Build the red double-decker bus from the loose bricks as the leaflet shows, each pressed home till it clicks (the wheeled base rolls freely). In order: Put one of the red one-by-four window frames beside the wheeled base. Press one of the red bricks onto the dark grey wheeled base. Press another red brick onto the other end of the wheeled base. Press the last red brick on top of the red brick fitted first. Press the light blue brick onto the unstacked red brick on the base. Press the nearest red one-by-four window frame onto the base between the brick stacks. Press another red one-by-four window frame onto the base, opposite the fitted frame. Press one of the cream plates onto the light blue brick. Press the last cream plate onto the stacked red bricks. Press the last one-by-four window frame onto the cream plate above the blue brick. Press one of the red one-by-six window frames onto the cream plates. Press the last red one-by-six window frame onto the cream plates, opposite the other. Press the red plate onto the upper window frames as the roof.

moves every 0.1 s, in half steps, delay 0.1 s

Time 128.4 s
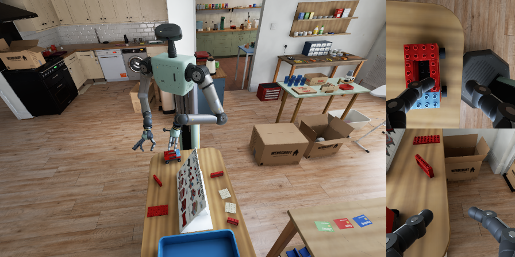C537 R405740499505557418400497492046t500467644i523602629m500531646r477602629e377688632 L452737515467594498490499599053t500534648i523399630m500465650r477397629e548681517

Lt500536495
Lt500520495m500484496
Lt500511497
hold
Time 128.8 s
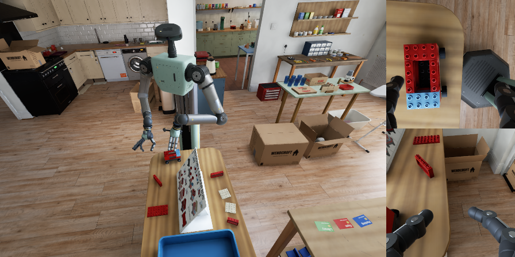C537 R405740499505557418400497492046t500467644i523602629m500531646r477602629e377688632 L452737515467594498490499599127t500572646i523399630m500427647r477397629e548681517

L506498501t500501499i500499499m500501499
L526498503500492500500t500495500m500505500e531482498
L548500503500482500500t500492500m500508500e558468507
L569502499500474500500t500490499m500510500
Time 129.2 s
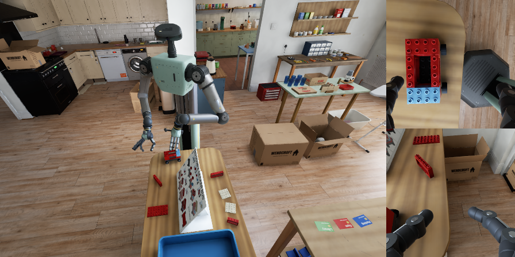C537 R405740499505557418400497492046t500467644i523602629m500531646r477602629e377688632 L456737515468595496486499599125t500572646i523399631m500430647r477397629e551680517

L585502492500468500500t500490499m500510500
L584502486500464500500t500492499m500511499
L575502482500464500500t500493500m500511500
L568504476500464500500t500494500m500511500
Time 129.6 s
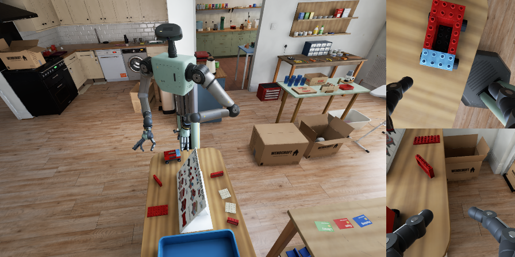C537 R405740499505557418400497492046t500467644i523602629m500531646r477602629e377688632 L473738512470595489462499592101t500561645i523399631m500443647r477397629e570668523

L564504474500462500500t500493500m500511500
L560504473500462500500t500493500m500511496
L558504473500464498500t500492500m500512492
L555504470500464498500t500492500m500511488e524464511
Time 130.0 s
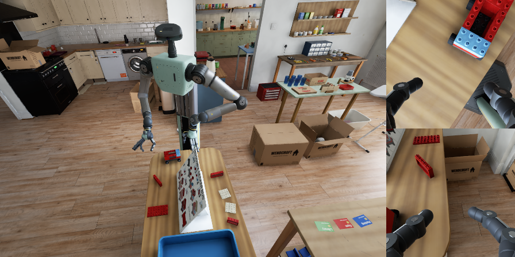C537 R405740499505557418400497492046t500467644i523602629m500531646r477602629e377688631 L488739506475595481437499578081t500555645i523399631m500457645r477397629e582655525

L549504467500464500500t500491498m500511487e517502558
L547506466500464500500t500491495m500510491e505544611
L549506467498464498500t500491492m500509495e482570635
L550504463498462498500t500491490m500503499e456582634
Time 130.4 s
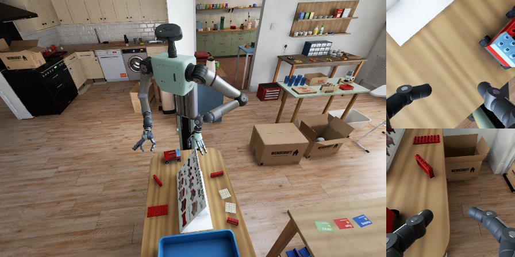C537 R405740499505557418400497492046t500467644i523602629m500531646r477602629e377688631 L499740498482595476419499558057t500545643i523399631m500470631r477397629e586654537

L549504459500462498500t500490487m500503500e428592620
L547506458500462498500t500490490m500502500e403596601
L543506457499462496500t500491494e385594578
L541506457499464496500t500494499e372588551
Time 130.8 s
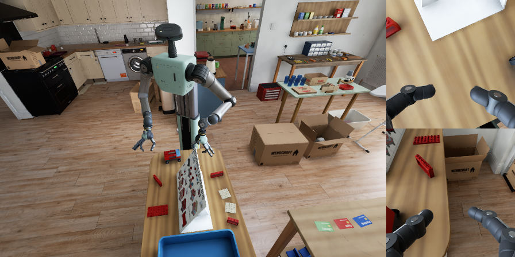C537 R405740499505557418400497492046t500467644i523602629m500531646r477602629e377688631 L510742490490596473406499533041t500532630i523399631m500474631r477397629e572673564

L539506455500462498500t500501504i500499499m500508497r500502502e363580524
L539506455500462498500t500506503i500498498m500501500r500501500e370566499
L537504454500464498500t500502499e384552480
L536504452500464500500t500499498e403538465
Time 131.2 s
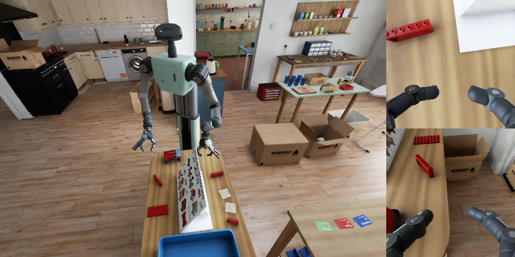C537 R405740499505557418400497492046t500467644i523602629m500531646r477602629e377688631 L519744481498596472400500505037t500532631i523400631m500478630r477399630e544689570

L534506450500462500500r500497498e422528460
L534506450500462498500m500499500e442518462
L534504450500464498500t500496500e468510467
L533504447500464500500t500496500i500497497e494504468
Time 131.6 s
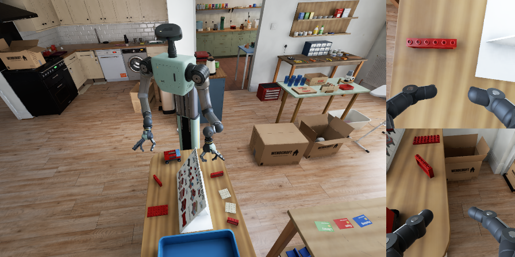C537 R405740499505557418400497492046t500467644i523602629m500531646r477602629e377688631 L527746470506596474403500478037t500530629i523400631m500476631r477399630e527696563

L533504445500462500500e514500468
L533506443500462500500e525498466
L532508441498464500500e530496461
L530508439498464500500i500496497e531496455
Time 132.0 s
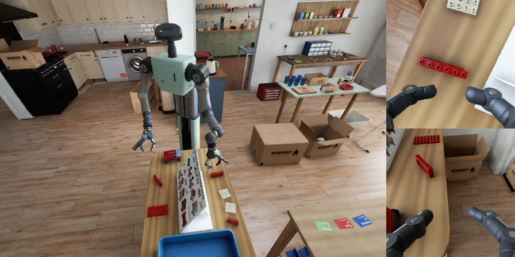C537 R405740499505557418400497492046t500467644i523602629m500531646r477602629e377688632 L534749458513597478413501452034t500527629i523400631m500476631r477397629e526696555

L531510437500464500500e527492446
L531514435500464500500i500497498e524488439
L530516430500462500500e521486433
L529520424500462502500e515484423
